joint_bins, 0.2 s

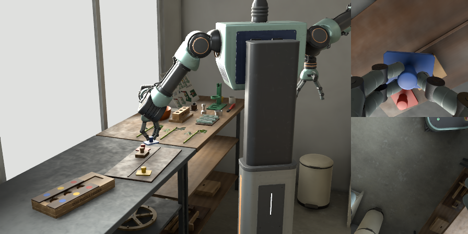R joints -28 119 129 -87 50 135, 366 -365 294, 0 0 -100, 0 100 0, 126, tips 0 -75 146, 12 74 147, -12 74 147. L joints 0 36 95 37 -94 -58, 424 424 112, 1 -2 -100, -48 88 -2, 13, tips 0 16 145, 12 -14 147, -12 -15 146. Torso joints 855. Base. Camera -1519 509 770, 96 -11 -27, -11 -99 -2

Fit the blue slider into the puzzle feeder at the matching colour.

128 128 128 128 128 128 255 128 128 128 128 128 128 128 128 128 130 139 119 140 134 85 0 128 128 128 128 128 128 128 128 128 128 128 128 128
